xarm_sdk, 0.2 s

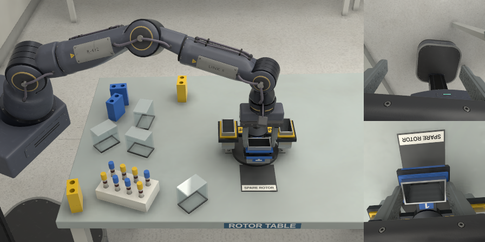R 239 -803 112, 0 1 -100, -42 91 1, 63. L 434 185 362, 0 0 -100, 0 -100 0, 110. Base. Camera -719 -1106 1015, 67 38 -64, 45 -89 -5
right.set_servo_cartesian([238.9, -803.1, 111.6, 179.5, 0.3, -155.1])
right.set_gripper_position(490)
left.set_servo_cartesian([434.1, 185.5, 362.3, -179.9, 0.1, 0.0])
left.set_gripper_position(850)
base.move(0.0, 0.0, 0.0)

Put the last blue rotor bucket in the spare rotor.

right.set_servo_cartesian([239.2, -803.5, 104.6, 179.6, 0.3, -155.1])
right.set_gripper_position(405)
left.set_servo_cartesian([434.0, 185.4, 362.3, -180.0, 0.1, 0.0])
base.move(0.1, -0.1, 0.0)
